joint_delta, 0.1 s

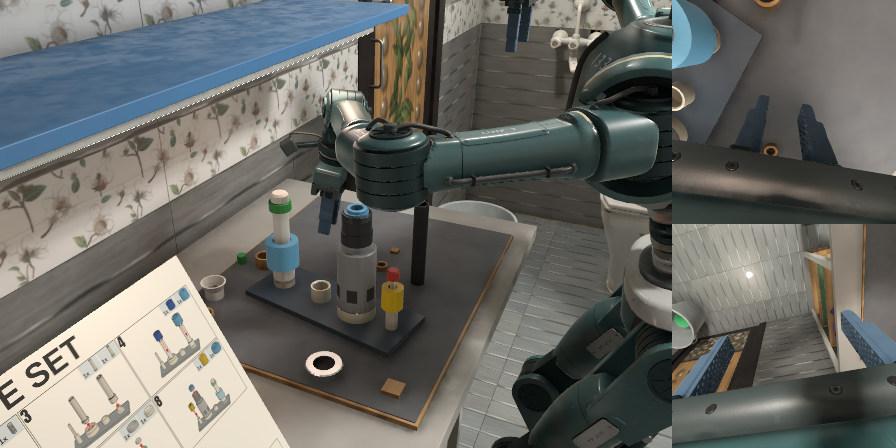R joints 138 70 -100 119 -57 112 -125, 309 -298 1191, 0 0 -100, 0 100 0, 110. L joints 85 39 -91 96 -102 84 68, 511 173 943, 15 3 -99, 17 -98 0, 31. Torso joints 411. Base. Camera 67 1016 1427, 40 -79 -46, -89 -45 -1

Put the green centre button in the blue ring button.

L490460493391441473551500 B500500500
